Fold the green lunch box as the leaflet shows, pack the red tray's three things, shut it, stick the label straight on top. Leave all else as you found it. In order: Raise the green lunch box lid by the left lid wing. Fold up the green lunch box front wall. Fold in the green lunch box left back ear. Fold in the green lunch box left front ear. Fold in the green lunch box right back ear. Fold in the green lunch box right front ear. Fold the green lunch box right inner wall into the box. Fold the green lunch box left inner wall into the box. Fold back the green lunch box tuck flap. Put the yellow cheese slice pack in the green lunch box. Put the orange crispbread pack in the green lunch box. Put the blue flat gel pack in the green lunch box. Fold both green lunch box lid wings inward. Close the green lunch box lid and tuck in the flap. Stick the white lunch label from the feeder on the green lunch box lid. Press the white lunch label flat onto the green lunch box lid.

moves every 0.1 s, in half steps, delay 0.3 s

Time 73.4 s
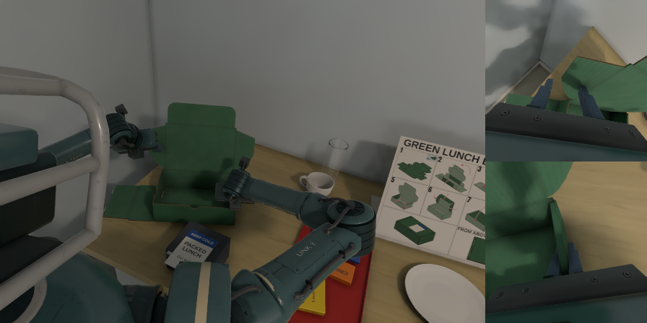C536 R509672438501580559600499500009e559606354 L445647458519573566596473501050e375624379

L448530431476504510500
L423542421457508517497
L407550423447510522500e451502486
L400558430443510524497
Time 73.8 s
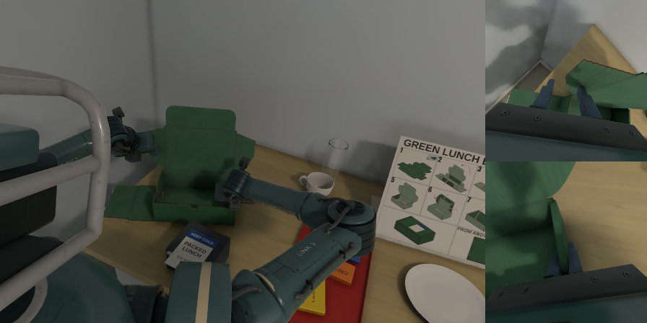C536 R509672438501580559600499500009e559606354 L441648451519575563597475501044e368626377

L406572453445506523500
L419582477455500523497
L451578491473498515500
L482564498488500507497
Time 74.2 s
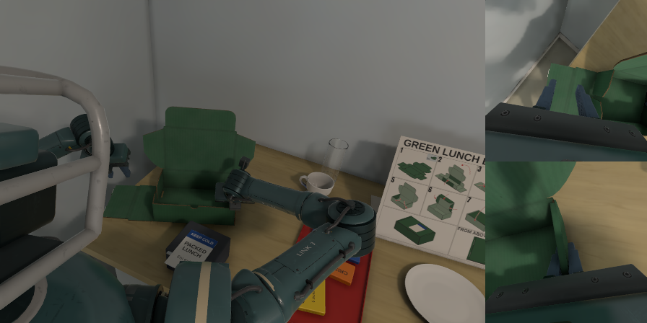C536 R509672438501580559600499500009e559606354 L421659436509595530600490501038e359626375

L499550502
L503540502499500502497
L502526501
L501516503500500500497
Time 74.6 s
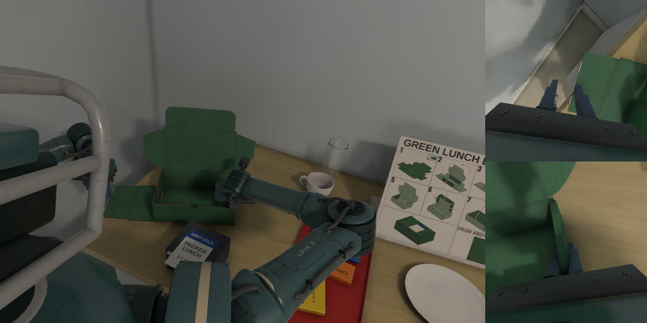C536 R509672438501580559600499500009e559606354 L412673433500599514600500502032e359629374

hold
L499514502499500502497
hold
L496514502498498503497
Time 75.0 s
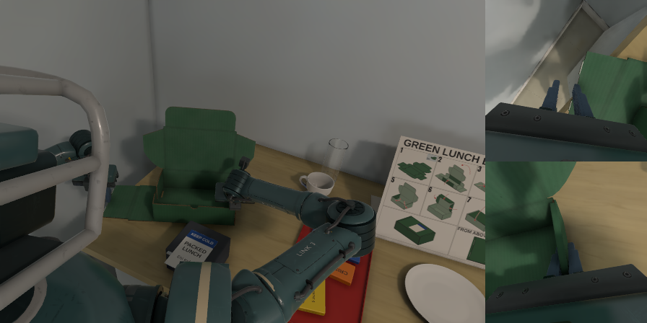C536 R509672438501580559600499500009e558606354 L413677433501599514600499502026e359630374

hold
L493514503499500504497
hold
L492516502499500504497
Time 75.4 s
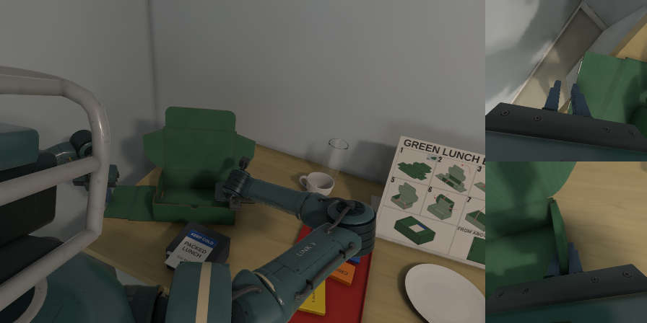C536 R509672438501580559600499500009e558606354 L414677433501599514600499502021e360631374

hold
L491516503498498503497
hold
L489514502499500504497
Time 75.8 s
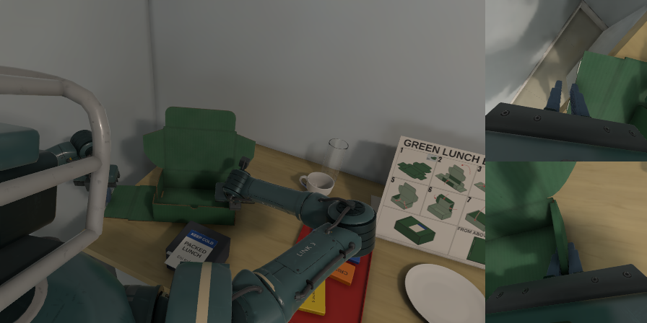C536 R509672438501580559600499500009e558606354 L414677433501599514600499502017e360631374

L489514502499500504500
L487516501498498506497
hold
L486516503497500505497
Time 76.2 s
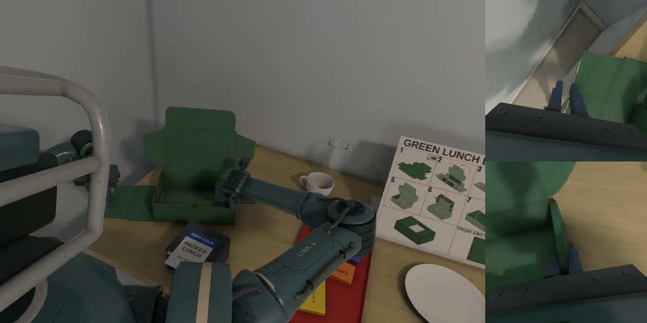C536 R509672438501580559600499500009e558606354 L414677433502599515600498502014e360631374

hold
L486514503499498504497
hold
L486516503498498506497
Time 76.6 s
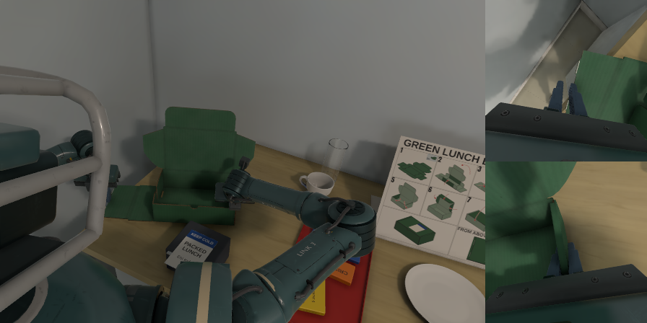C536 R509672438501580559600499500009e558606354 L414677433502599514600498502013e360631374

hold
L486516503498500506497
hold
L483518503498498506495
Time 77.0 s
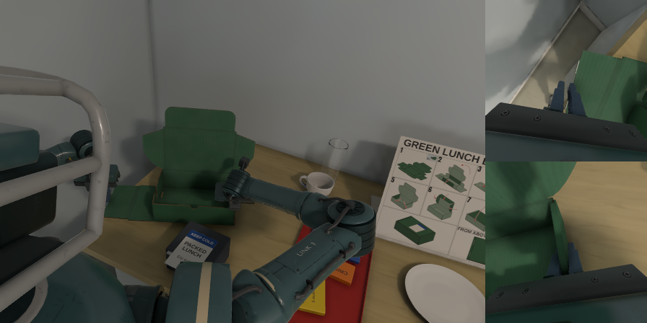C536 R509672438501580559600499500009e558606354 L414677433502599514600498502009e360631374

L486510507
L499484512499502502500
L502482511500504500500
L499494509
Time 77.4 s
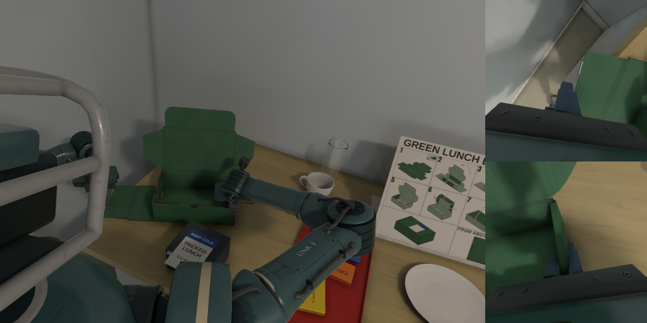C536 R509672438501580559600499500009e559606354 L413678433500599514600499503000e359631373

L499508504
L501518503
L502520501
hold
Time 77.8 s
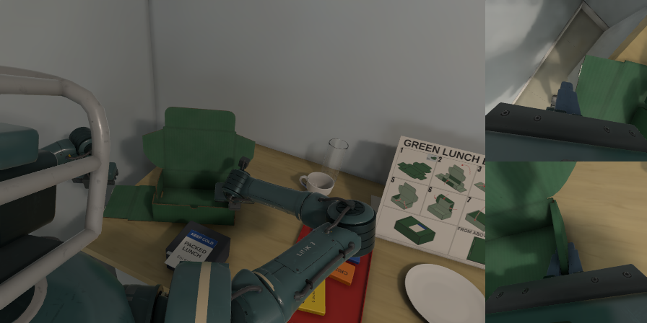C536 R509672438501580559600499500009e559606354 L412676435500599514600500501000e360629374

hold
hold
hold
hold
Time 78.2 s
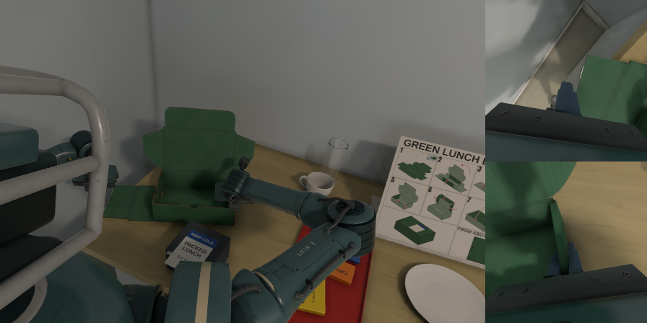C536 R509672438501580559600499500009e559606354 L412678435500599514600500501000e360630374

L502502501
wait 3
Le507516497
Le513530495
L503504502e520538492
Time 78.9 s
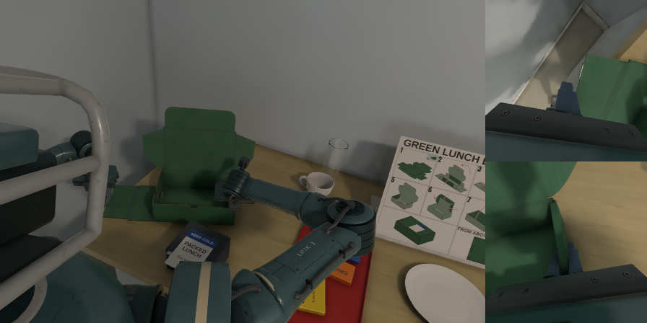C536 R509672438501580559600499500009e559606354 L413678435500599514600500501000e360630374

Le523538491
Le523536491
Le519526493
hold
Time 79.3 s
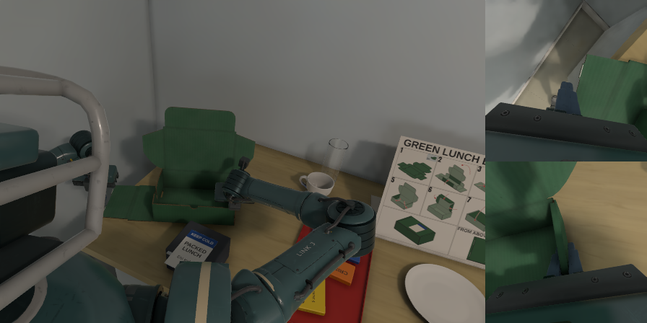C536 R509672438501580559600499500009e559606354 L413678435500599514600500501000e362636373

hold
hold
L511502502
L519502503
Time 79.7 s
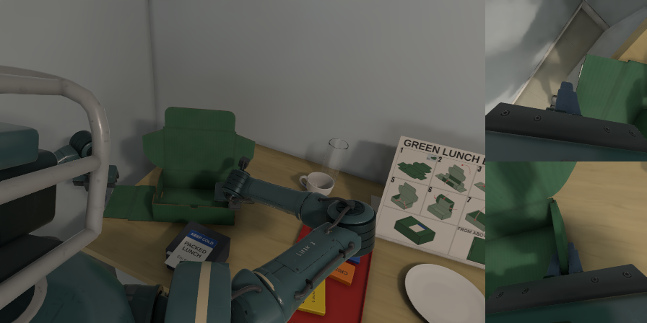C536 R509672438501580559600499500009e558606354 L413678434500599514600500501000e366641371

L522502503
L517500504
L512494503
L513484502
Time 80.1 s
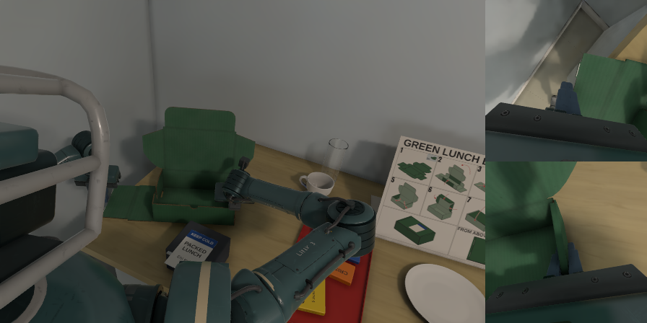C536 R509672438501580559600499500009e558606354 L414678434500599514600500501000e367641372

L516476501499502497500e496480509
L521470502500502493500e496478509
L525466502500502493500
L530466501500502490500
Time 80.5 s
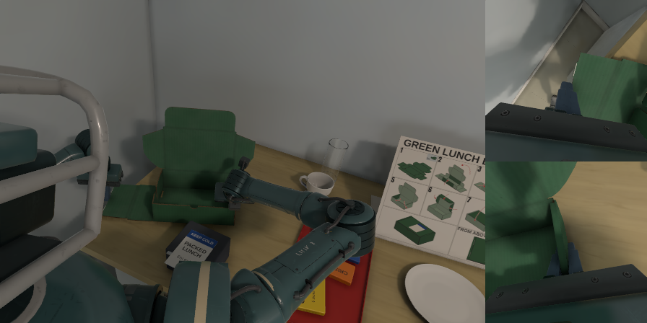C536 R509672438501580559600499500009e559606354 L415676435499599514600501502000e368640372

L538468501500502490500
L539474503500502490500
L530488501
L518502502499502497500
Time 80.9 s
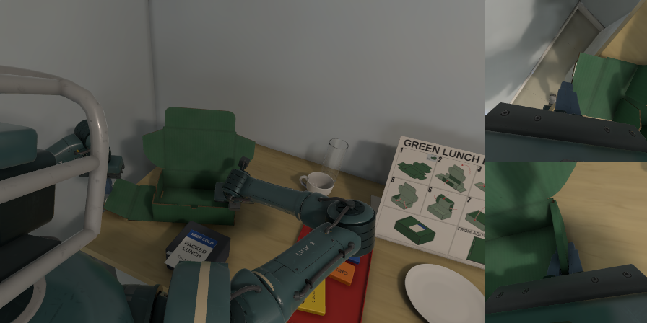C536 R509672438501580559600499500009e558606354 L418669435503599514600497501000e368635374

hold
hold
hold
hold
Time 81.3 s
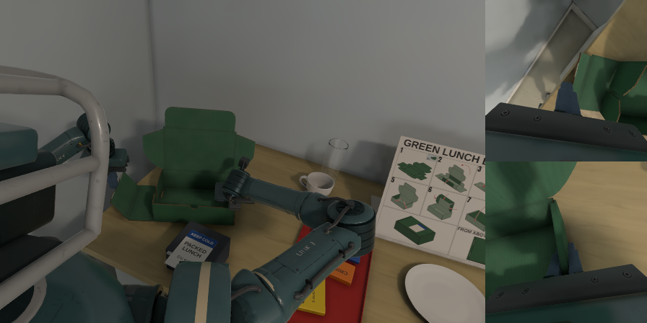C536 R509672438501580559600499500009e558606354 L423664435506599514600494501000e370633376

L476508503
L451516505498502499500
L448540506
L468560505
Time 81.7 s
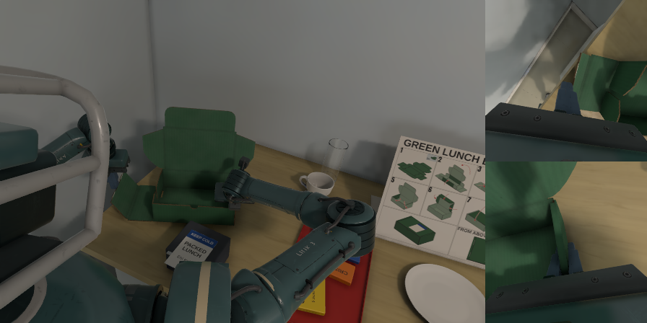C536 R509672438501580559600499500009e558606354 L423664435506599514600494500000e371633376

L500546500499498494500
L524516497501498488510e506522492
L534482499502498482500
L532460502502500479522
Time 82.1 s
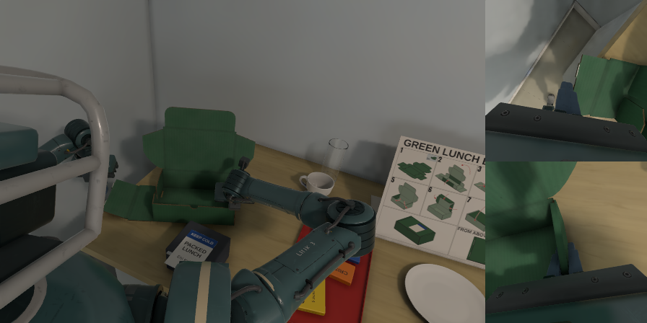C536 R509672438501580559600499500009e559606354 L414672435507599514600493499000e363637372

L545452504504502473500
L554456505506500470519
L553456504510496468500
L553462504512496465518
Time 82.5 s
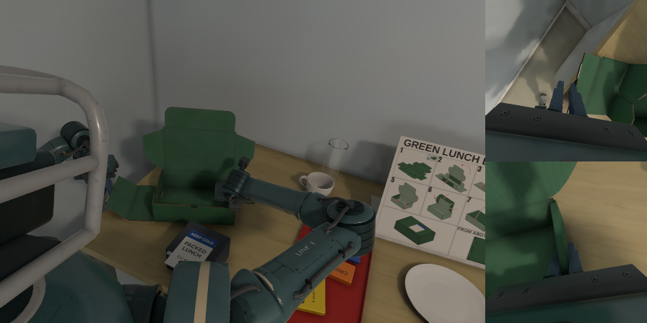C536 R509672438501580559600499500009e558606354 L419667435521597516598479501021e363639372

L557472505513494463500
L562480508512494465518e515536486
L571490509511492466500e526538486
L577500511510492471512e532534488
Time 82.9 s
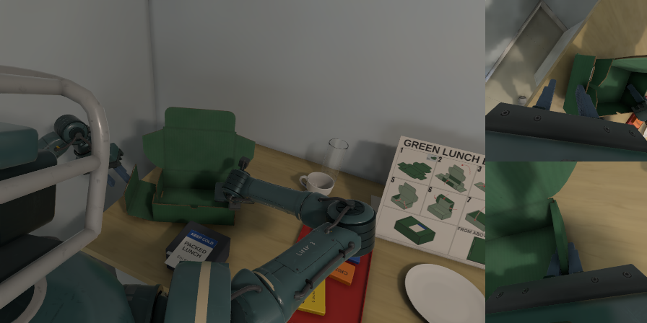C536 R509672438501580559600499500009e558606354 L429659435540589523591459500043e363641370

L582510507508494481500e542524495
L582520504503498495486e550508505
L567528504500500514500e554486517
L545530504499500533486e553468526
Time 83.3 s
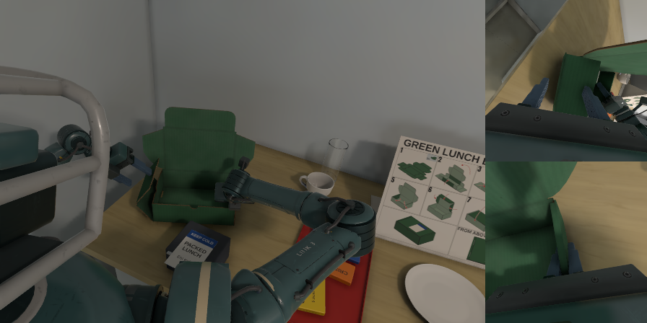C536 R509672438501580559600499500009e559606354 L446656437560572534577436501069e370650367

L524530504499500540500e545464526
L511530502499500538495
L505534503499500533500
L505536503498500528491
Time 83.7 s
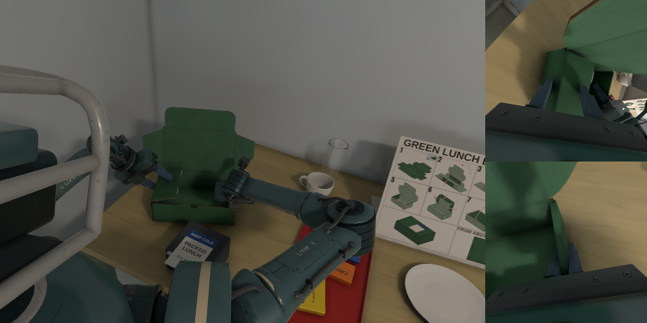C536 R509672438501580559600499500009e558606354 L458659437552578535583444500051e379646371

L501538503498500525500
L502538501499502523487
L499536502498502525500
L499532502498502525490
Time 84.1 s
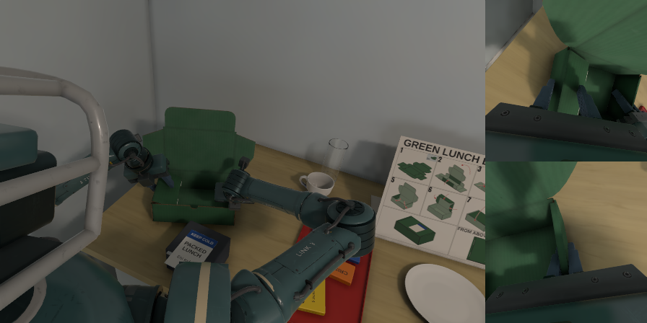C536 R509672438501580559600499500009e558606354 L457664437529589535595468501041e385640375

L496528502499500523490
L493524503498500518490
L492524502497500515490
L489524502498500511490
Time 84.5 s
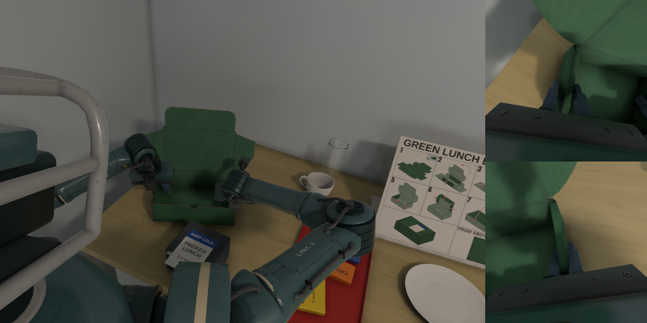C536 R509672438501580559600499500009e558606354 L456669437511593535599488501025e390636376

L492522502497500505492
L496520502496502502494
hold
hold
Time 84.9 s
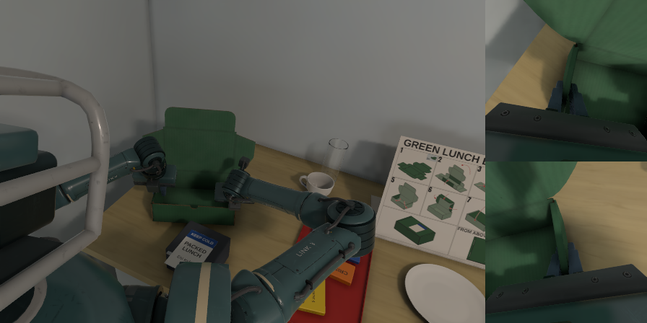C536 R509672438501580559600499500009e558606354 L455670437500593536600499501013e393634377

hold
hold
L499518502496500502496
hold
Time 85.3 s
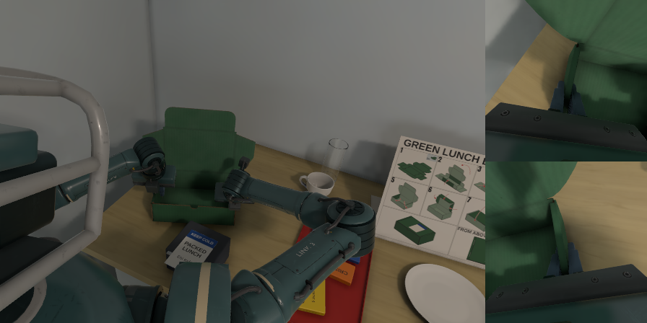C536 R509672438501580559600499500009e558606354 L454670437500594535600500500009e393634377

hold
hold
hold
hold
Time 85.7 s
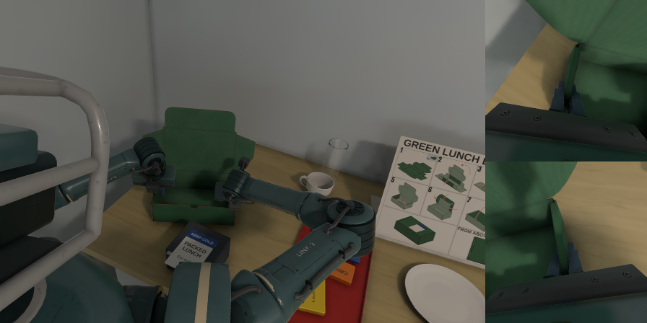C536 R509672438501580559600499500009e558606354 L454670437500594535600500500008e393634377

L498516506512500501506
L498516511529500500500e467512499
L498520513540500501506e457504502
L497524515539500503500e462494503
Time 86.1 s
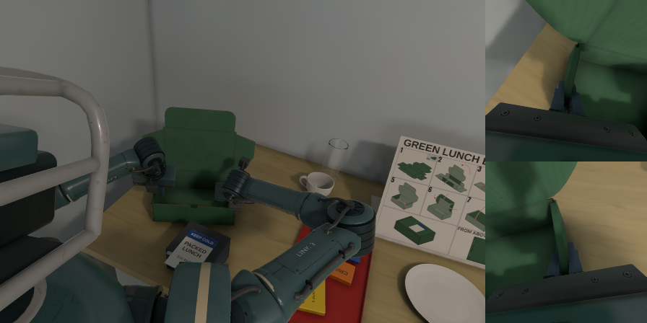C536 R509672438501580559600499500009e558606354 L454670437500594535600500501008e393634377

L498534511523500501500e476492503
L497542508e492490504
L497548505499498504500e503494502
L497552505498496506500e507500500
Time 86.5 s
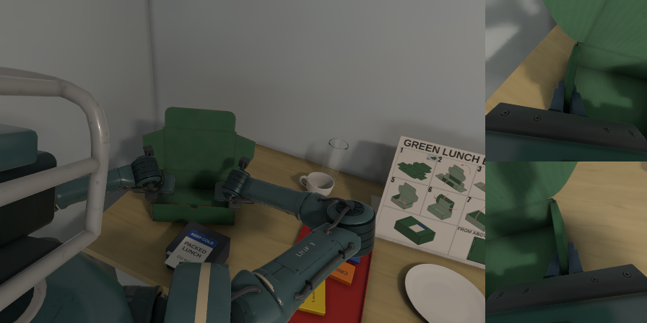C536 R509672438501580559600499500009e558606354 L454671438500581559600500500009e385634377

L496552507501496506506
L497546508
hold
L497546508
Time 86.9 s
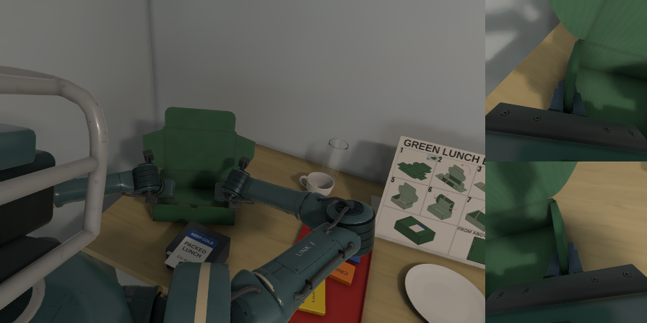C536 R509672438501580559600499500009e558606354 L454673438500580560600500501010e385630378

hold
hold
hold
R505520496505500496516 L497540508504498505490
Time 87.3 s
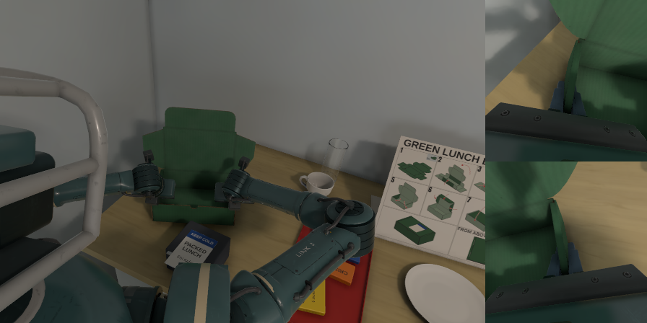C536 R509672438501580559600499500009e558606354 L454673438499580560600500501009e385630378

R505504489505500496531 L497536508
R504468476 L497534508
R505434467507502500500
R504408469504506505500 L496534507504496505500
